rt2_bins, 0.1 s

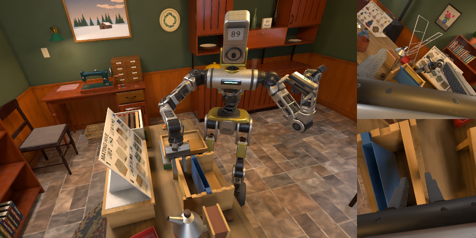R 637 -178 174, 35 20 -92, 49 -87 -1, 33. L 395 254 488, 83 -56 -7, -49 -78 39, 110. Base. Camera 1245 25 826, -82 -26 -51, -28 96 -5

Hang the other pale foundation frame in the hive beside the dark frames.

0 128 128 128 128 128 128 179 128 128 128 128 128 128 0 128 128 128
